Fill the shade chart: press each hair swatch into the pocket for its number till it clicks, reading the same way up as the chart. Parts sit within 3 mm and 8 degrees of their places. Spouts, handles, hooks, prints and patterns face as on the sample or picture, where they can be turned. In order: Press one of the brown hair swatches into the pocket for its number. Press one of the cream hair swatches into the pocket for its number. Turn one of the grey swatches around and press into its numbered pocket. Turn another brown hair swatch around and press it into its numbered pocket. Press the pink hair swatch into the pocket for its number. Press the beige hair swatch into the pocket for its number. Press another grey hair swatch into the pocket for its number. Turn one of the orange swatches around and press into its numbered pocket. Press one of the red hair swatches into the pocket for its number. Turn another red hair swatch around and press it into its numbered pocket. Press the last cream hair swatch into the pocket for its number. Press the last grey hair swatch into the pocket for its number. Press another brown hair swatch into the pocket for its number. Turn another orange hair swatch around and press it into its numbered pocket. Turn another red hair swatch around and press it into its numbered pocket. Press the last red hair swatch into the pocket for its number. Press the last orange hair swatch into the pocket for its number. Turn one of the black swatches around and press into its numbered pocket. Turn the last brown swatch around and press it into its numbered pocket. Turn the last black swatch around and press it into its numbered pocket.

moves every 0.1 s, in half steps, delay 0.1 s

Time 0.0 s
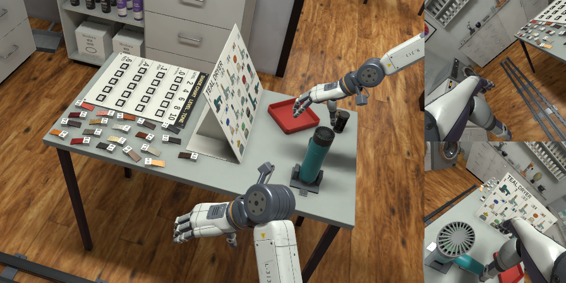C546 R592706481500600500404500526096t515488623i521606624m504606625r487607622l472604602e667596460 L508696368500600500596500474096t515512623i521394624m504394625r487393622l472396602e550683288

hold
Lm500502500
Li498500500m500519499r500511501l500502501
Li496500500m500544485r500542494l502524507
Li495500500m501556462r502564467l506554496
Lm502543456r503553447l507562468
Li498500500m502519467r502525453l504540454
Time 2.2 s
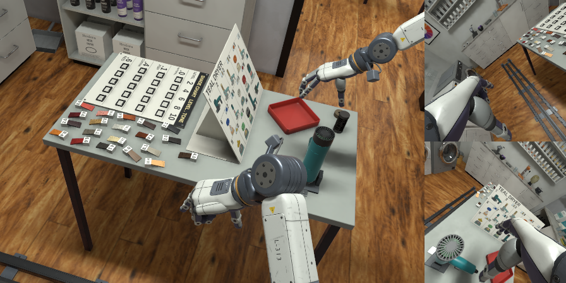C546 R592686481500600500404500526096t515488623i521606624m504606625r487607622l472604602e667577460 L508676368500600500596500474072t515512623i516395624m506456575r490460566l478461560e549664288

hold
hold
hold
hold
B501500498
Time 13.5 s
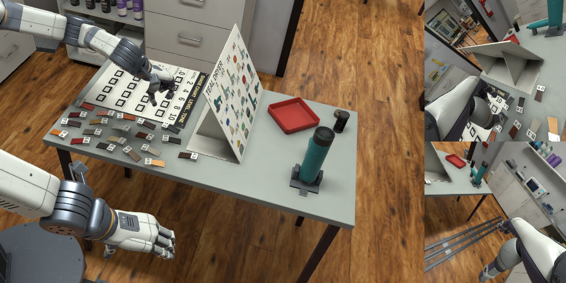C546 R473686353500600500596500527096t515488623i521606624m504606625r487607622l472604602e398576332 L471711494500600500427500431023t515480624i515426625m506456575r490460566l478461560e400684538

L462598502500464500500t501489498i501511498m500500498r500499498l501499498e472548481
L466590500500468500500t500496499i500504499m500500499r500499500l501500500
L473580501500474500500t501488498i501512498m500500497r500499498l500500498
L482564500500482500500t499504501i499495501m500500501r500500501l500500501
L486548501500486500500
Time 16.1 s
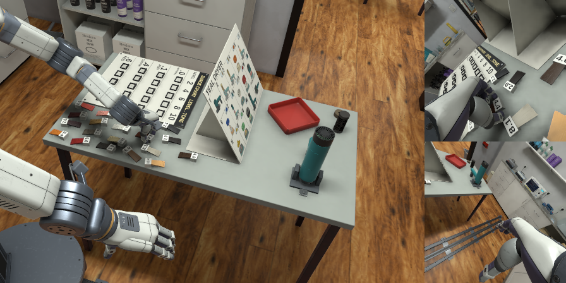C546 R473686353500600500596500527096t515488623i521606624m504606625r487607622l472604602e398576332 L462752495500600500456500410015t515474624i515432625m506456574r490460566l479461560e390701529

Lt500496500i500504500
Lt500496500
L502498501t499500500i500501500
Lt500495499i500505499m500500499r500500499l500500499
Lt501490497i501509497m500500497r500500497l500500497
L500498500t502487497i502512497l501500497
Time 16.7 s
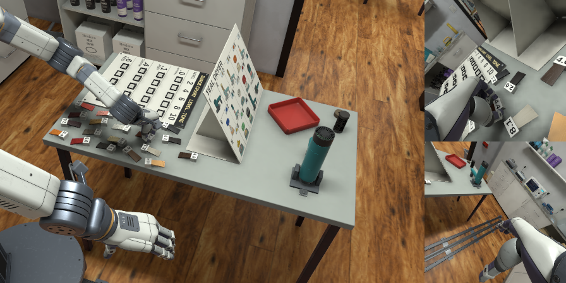C546 R473686353500600500596500527096t515488623i521606624m504606625r487607622l472604602e397576332 L462752495500600501456500410012t515472624i515433625m506456574r490460565l479461559e390701529

L500484500m500500497r500500497
L497470503t501487497i501512497m500500497r500500497l501499498
L495460522500498500500m500500497l501500498
L487458546499496502500t501488497m500500497r500500497l500500498
L480462575499494502500i502513497m500500497r500500497l500500498e472476560
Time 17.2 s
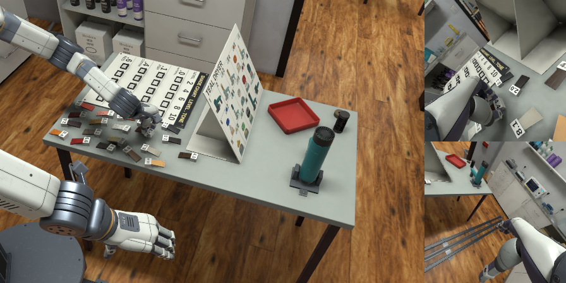C546 R473686353500600500596500527096t515488623i521606624m504606625r487607622l472604602e397576332 L461745499500600500457500410011t515471624i515434625m507456568r490460561l479460555e389699533

L475470594500494500500e460474571
L473478606500494500500m500500497r500499497l500499498e452472572
L470482609500494500500e444474568
L470486609500492500500m500500497l500499498e443472564
L472490607500492500500e443470557
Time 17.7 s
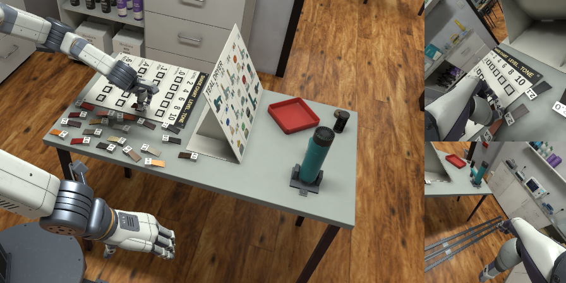C546 R473686353500600500596500527096t515488623i521606624m504606625r487607622l472604602e397576332 L455739522500600500462500408011t515471624i515434625m507456565r490459557l479459552e380693547

L473492609500492500500m500499498r499499499l500499499e443468554
L473494609500494500500e444466550
L472500607500494500500e444466544
L470500609500492500500e445466540
L470506609502492501500e447466534
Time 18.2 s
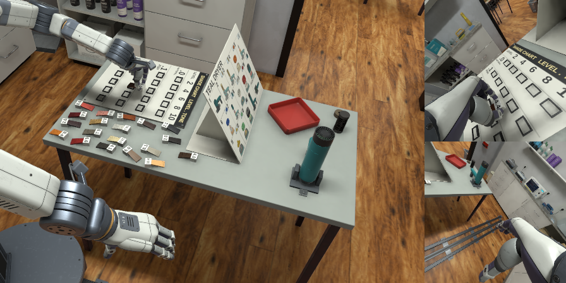C546 R473686353500600500596500527096t515488623i521606624m504606625r487607622l472604602e397576332 L447738552500600500468500405011t515471624i515434625m507455563r490458556l478458551e363684562

L473510606500492500500e454470529
L474516599501494498500e459474523
L478520581501494498500
L485524561
L489528541
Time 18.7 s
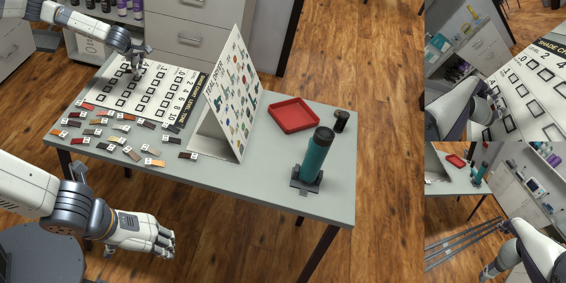C546 R473686353500600500596500527096t515488623i521606624m504606625r487607622l472604602e397577332 L441742573500600500473500404011t515471624i515434625m507455562r490458556l478458551e355679567

L495524522
L498516509500498500500
L499508502
hold
hold
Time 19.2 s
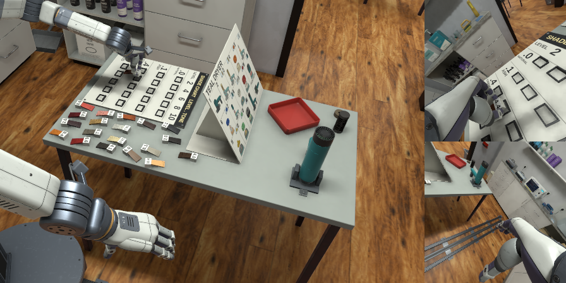C546 R473686353500600500596500527096t515488623i521606624m504606625r487607622l472604602e397576332 L440746577500600500474500403011t515471624i515434625m507455562r490458556l478458551e353679567

hold
L500508497500502500500t500485495i502516495r500499500
L498516496500504500500t501484495i503517495
L501518496t501482495i503518495
L504512498500502500500i503518494
L503508497
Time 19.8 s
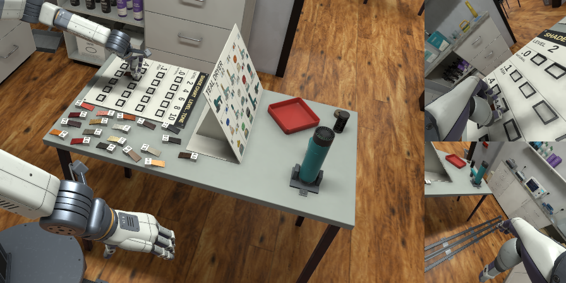C546 R473686353500600500596500527096t515488623i521606624m504606625r487607622l472604602e397576332 L440749576500600500472500404011t515471624i515434626m507455562r490457556l478458551e353680567

L501504496
L500502494
L500502494
L498506499
L499508502
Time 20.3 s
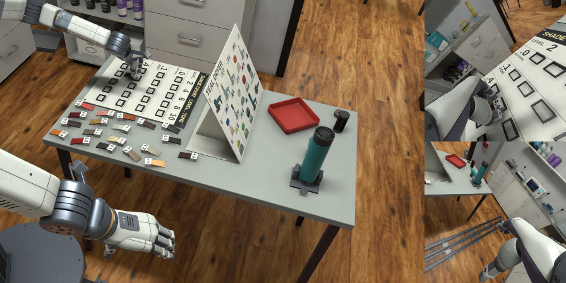C546 R473686353500600500596500527096t515488623i521606624m504606625r487607622l472604602e397576332 L440749576500600500472500404010t515470624i515434625m507455562r490457556l478458551e353681566

hold
L500504500
hold
hold
L500510500t502481494i503520494
L500516500t502479493i504522493
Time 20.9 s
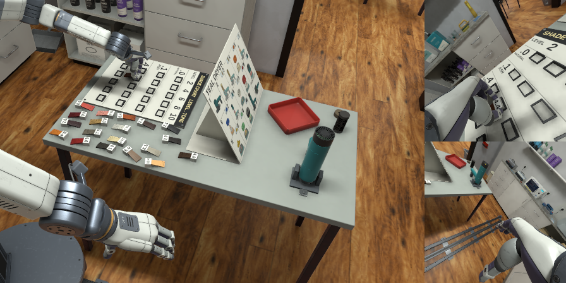C546 R473686353500600500596500527096t515488623i521606624m504606625r487607622l472604602e397576332 L440750576500600500472500404010t514470624i515434625m507455562r490457556l478458551e353681566

hold
L498514499
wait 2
L500508500t501489497i501511497
L500502500t500501500i500501500
Lt500502500i500498500
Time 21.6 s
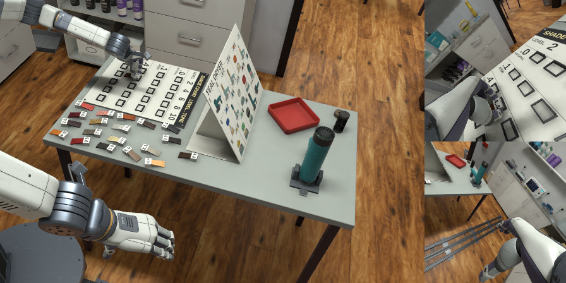C546 R473686353500600500596500527096t515488623i521606624m504606625r487607622l472604602e397577332 L440750576500600500472500404011t515470624i515434625m507455562r490457556l478458551e353681566

L500500500t500504500i501496500
L500488500t500506500i500495500m500501503r500501502l500501501
L500472497t501506500i500495500m500501507r500501504l500500503
L501462477i499499500m500501509l500501503
L499460452500502500500t501501500r500501506l501503504
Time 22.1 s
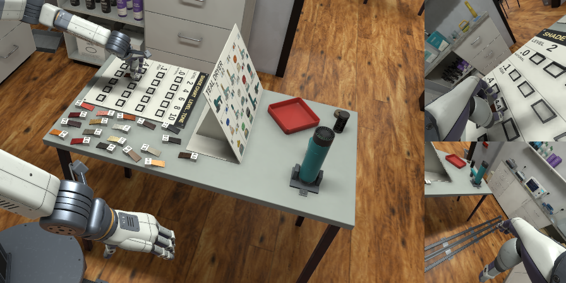C546 R473686353500600500596500527096t515488623i521606624m504606625r487607622l472604602e397576332 L440748576500600500472500404019t514476624i516428626m507456565r490458558l478459552e353680566

L500466423m500500505r500501505l501502505e510500498
L500472405500502500500r500501505l500500503e521508491
L499480391r500500502l500499503
L497486390500502500500r500500502l500500502
L499490391499504502500l501500501
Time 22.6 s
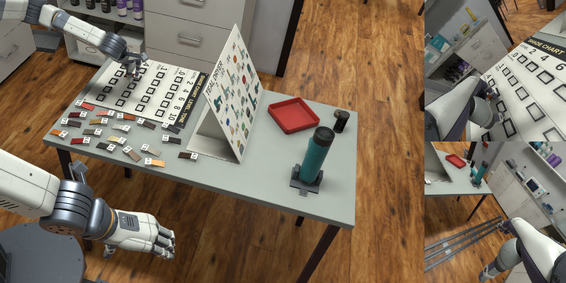C546 R473686353500600500596500527096t515488623i521606624m504606625r487607622l472604602e398576332 L440740557500600500471500404020t515477624i515428626m507457573r490460565l478460558e356681565

L499494391m499500501l501501501
L500496389e545538462
L500498389500502500500e549536458
L500500389500504500500
L499504394
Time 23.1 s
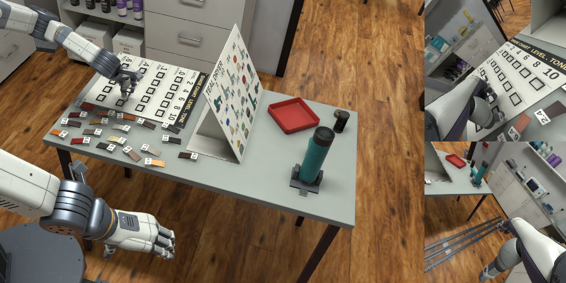C546 R473686353500600500596500527096t515488623i521606624m504606625r487607622l472604602e398576332 L439738529500600500469500405020t515477624i515429626m506457574r490460566l479461560e366691556

L498508401
L499512412500502500500e548518457
L499516433e545498475
L499518455e536492486
L500516476
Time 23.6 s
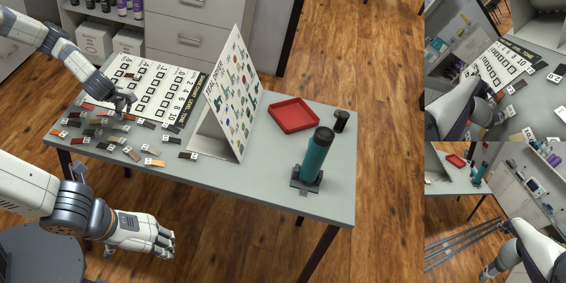C546 R473686353500600500596500527096t515488623i521606624m504606625r487607622l472604602e398576332 L439741505500600500467501406020t515477624i515429626m506457574r490460566l479461560e379697545

L500512487499502502500
L500508497
L498504499
hold
hold
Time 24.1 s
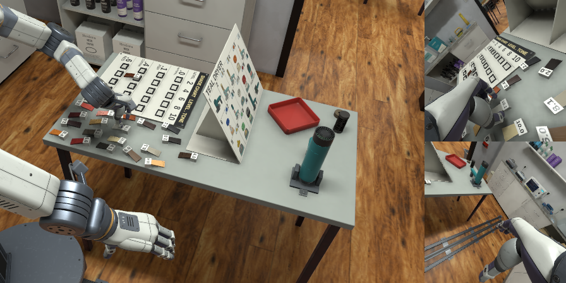C546 R473686353500600500596500527096t515488623i521606624m504606625r487607622l472604602e397576332 L439743502500600500466500406020t515477624i515429626m506457574r490460566l479461560e379697544

hold
L505520504
L509538508
L509546508
L506540505t500495500i500505500
L502526501
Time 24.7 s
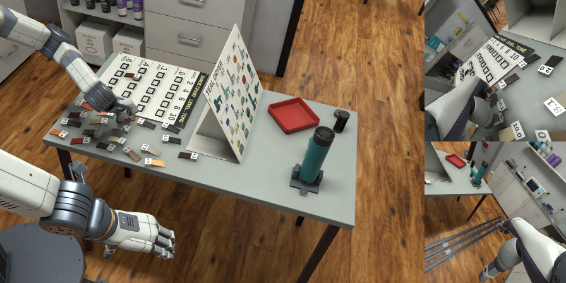C546 R473686353500600500596500527096t515488623i521606624m504606625r487607622l472604602e397576332 L440749503500600500466500406020t515477624i515429626m506457574r490460566l479461560e378698543

Li500506500
Lt500496500i500506500
L500500500t500496500i500504500
Lt500497499i500504499
L500500500t500492498i501508497m500500498r500500498l500499498
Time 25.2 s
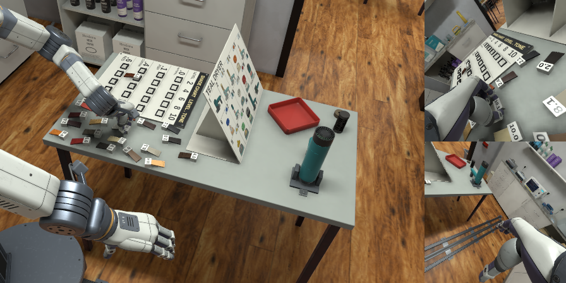C546 R473686353500600500596500527096t515488623i521606624m504606625r487607622l472604602e397576332 L441752504500600500466500406012t515473625i515434626m506457574r490460566l479461560e378699542

Lt501487496i502513496m500500497r500500497l501500497
L500496500
L500484500t501487497m500500497r500500497l501500497
L502468504500498500500i502513497m500500497r500500497e509488508
L507454522m500500497l500500498e507478519
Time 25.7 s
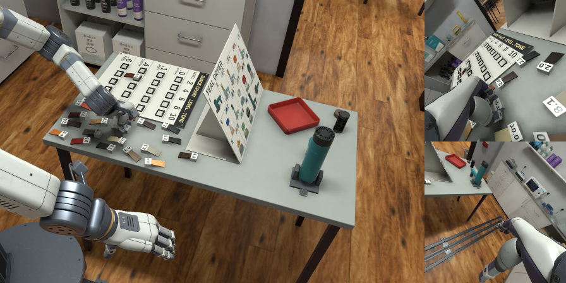C546 R473686353500600500596500527096t515488623i521606624m504606625r487607622l472604602e397576332 L440751504500600500466500406011t515472624i516435625m506457571r490460563l479461557e378699543

L514450546500496500500m500500497r500500497l500500498e501470530
L522456576500494500500e491464542
L527468597500492500500m500500497r500499497l500499498e484462547
L526488601500492500500e481466541
L524506592500492500500m500500497r500499498l500499498
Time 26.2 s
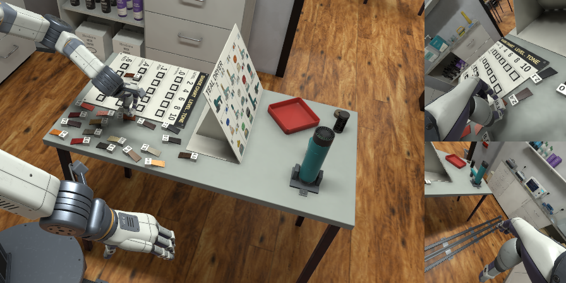C546 R473686353500600500596500527096t515488623i521606624m504606625r487607622l472604602e397577332 L444741517500600500470500405011t515472624i516435626m506456567r490460559l479461554e377692551

L519520567
L513528543m500499498r500499498l500499499
L506526521501498498500
L502518510
L500510500t502487496m500499499r499499499l500499499
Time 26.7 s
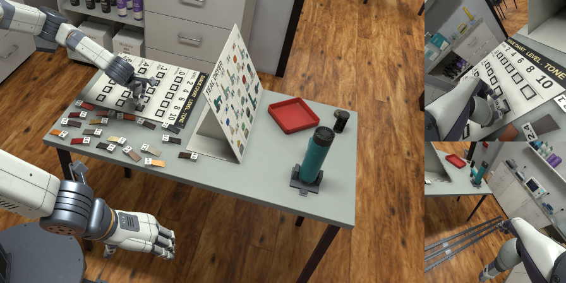C546 R473686353500600500596500527096t515488623i521606624m504606625r487607622l472604602e397576332 L449745532500600500474500404012t515472624i516435626m506456564r490458557l478459551e373689555

hold
hold
hold
L499508502t502482495i502518494
L499516502t502479494i503521493r500499500
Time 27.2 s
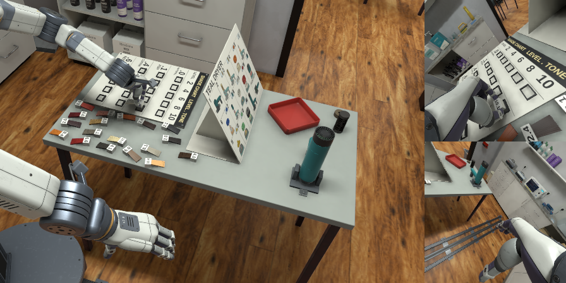C546 R473686353500600500596500527096t515488623i521606624m504606625r487607622l472604602e397576332 L449746533500600500474500403012t516472624i516435626m506455563r490458556l478458551e373689554

L500518500t502478493i503522492
L504512498500498500500
L503506497
L501504496
hold
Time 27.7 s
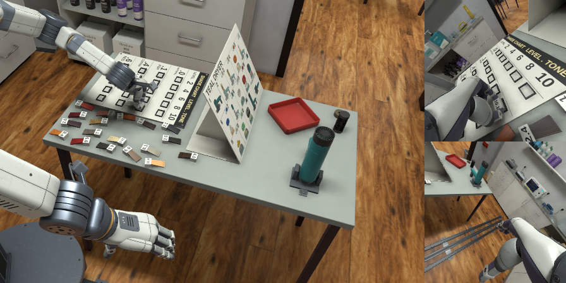C546 R473686353500600500596500527096t515488623i521606624m504606625r487607622l472604602e397576332 L449749533500600500475500403011t515471624i515435626m506455563r490457556l478458551e373691553

L501504496
L500506497
L500510500
L499512502
L499514502
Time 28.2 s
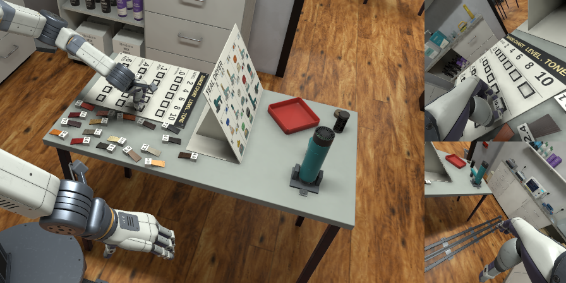C546 R473686353500600500596500527096t515488623i521606624m504606625r487607622l472604602e397576332 L449750532500600500475500403011t515471624i515435626m506455563r490457556l478458551e373691553

L499516502
hold
hold
L499520502t504476492i504524491
L497524500t504475491i504525490
L497524500
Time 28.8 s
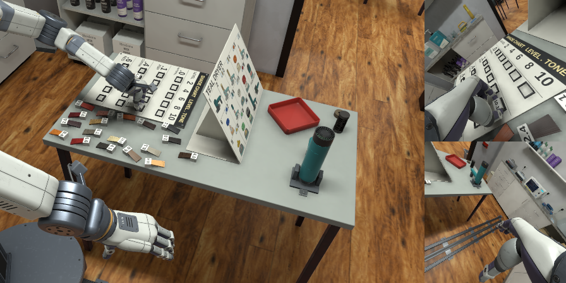C546 R472686353500600500596500527096t515488623i521606624m504606625r487607622l472604602e397576332 L449751532501600500475501403011t515471624i515436625m506455563r490457556l478458551e373691553

Lt503475491
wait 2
L499512502t501487497i502513497
L500502500t501500500i500501500
L500500500t500502500i500498500
L500498500t500504500i500496500
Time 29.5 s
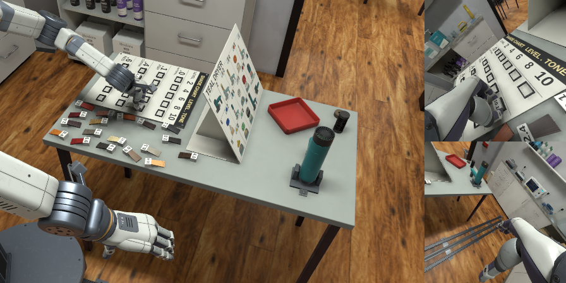C546 R473686353500600500596500527096t515488623i521606624m504606625r487607622l472604602e397577332 L449751532501600500475500403012t514471624i515435626m506455563r490457556l478458551e373691553

L500488500t500505500i500495500m500500502r500501502l500501501
L500472497t501505500i500495500m500502506r500500504l501503503e506486508
L504460480t501503500i500498500m500502507r500501505l500501504
L509456455500502500500m500502508r500503505l501501503
L514462425m500500506r500503504l501501506
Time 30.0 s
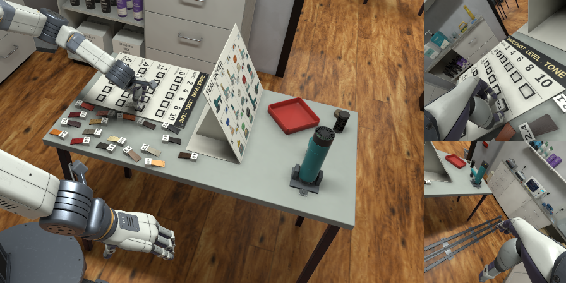C546 R473686353500600500596500527096t515488623i521606624m504606625r487607622l472604602e397576332 L449745530500600500475500403020t515478624i515428626m506457569r490458560l478460554e376690553

L517470404r500501504
L518478389502502501500e560518439
L520486388m500500501r500500502e563516433
L520492388500504500500m500500501e569500435
L520498391r500500501e576480444
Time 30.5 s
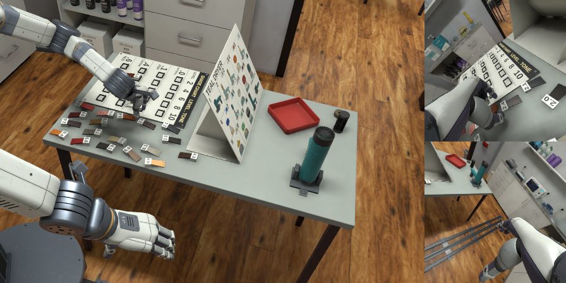C546 R473686353500600500596500527096t515488623i521606624m504606625r487607622l472604602e398576332 L453739508500600501473501404020t515478624i515428626m506457573r490460565l479461559e387693541

L518502402e573470449
L515510415499502502500e557480446
L510516433e534496450
L509520452
L504518474
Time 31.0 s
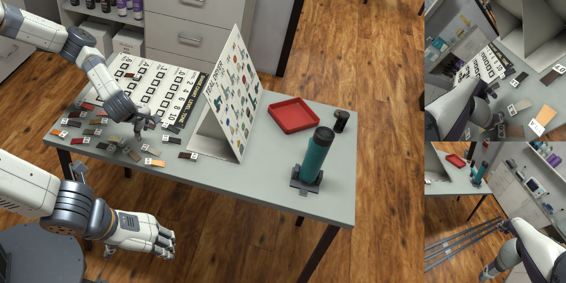C546 R473686353500600500596500527096t515488623i521606624m504606625r487607622l472604602e398576332 L457740484500600500471500404020t515478624i515429626m506457574r490460566l479461559e402690528

L502514489
L500508497
L500504500
hold
hold
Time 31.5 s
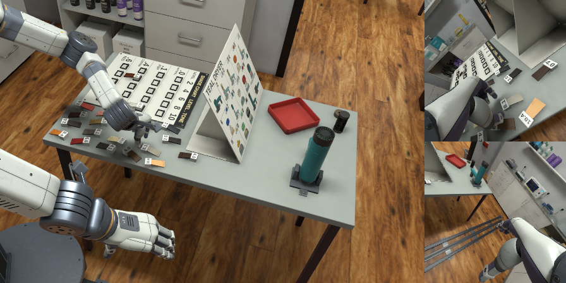C546 R473686353500600500596500527096t515488623i521606624m504606625r487607622l472604602e398576332 L458743481500600500471500404020t515478624i515429626m506457574r490460566l479461559e403691524

L505518507
L509538511
L508546509
L505538504t500496501i500506500
L502526501
